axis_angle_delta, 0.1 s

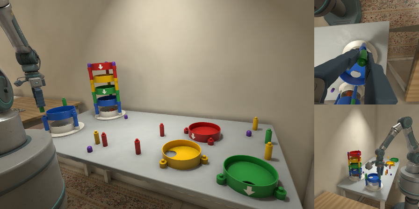R 351 301 174, 1 0 -100, 36 93 1, 20. Base. Camera -180 -664 397, 86 43 -28, 43 -90 -6

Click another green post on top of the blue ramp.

position: 0.0 -0.1 -0.3; gripper: 0.0
base: 0.0 0.0 0.0
